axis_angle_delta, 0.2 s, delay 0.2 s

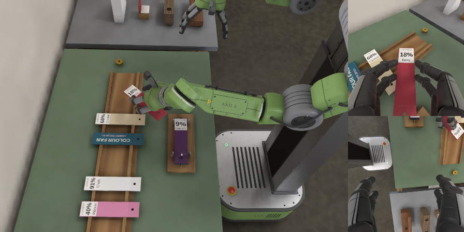R 344 -168 212, 10 9 -99, 99 -5 9, 126, tips 18 -74 147, 18 74 147, -18 74 147, -18 -74 147. L 550 26 86, 52 -49 -70, -69 -73 0, 34, tips 18 25 146, 18 -25 146, -18 -28 147, -18 28 147. Base. Camera 476 651 931, -3 -55 -84, -100 2 3

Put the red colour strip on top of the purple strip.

right position: 0.0 0.0 0.0; rotation: -0.46 -0.89 -0.03 0.1; ring: 0.0 0.0 0.0
left position: -3.5 4.4 -0.2; rotation: -0.01 0.01 -1.00 18.0; gripper: 3.4; thumb: 0.0 0.0 0.0; index: 0.0 0.0 0.0; middle: 0.0 1.2 -0.3; ring: 0.0 -1.2 -0.3
base: 0.0 0.0 0.0
